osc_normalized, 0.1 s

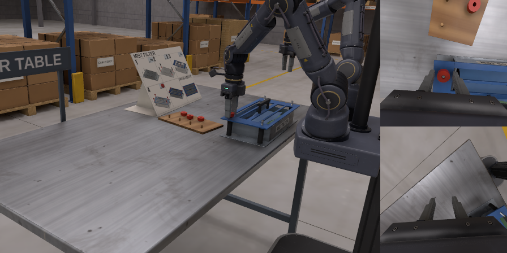R 390 -413 193, 0 0 -100, -82 57 0, 39. L 403 199 95, -1 0 -100, -1 -100 0, 42. Base. Camera -144 1409 491, 49 -81 -33, -85 -53 5

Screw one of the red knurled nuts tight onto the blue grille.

[0.000, 0.000, 0.000, 0.000, 0.000, 0.000, 0.30, 0.000, 0.000, 0.003, 0.000, 0.001, 0.350, 0.23, 0.000, 0.000, 0.000]
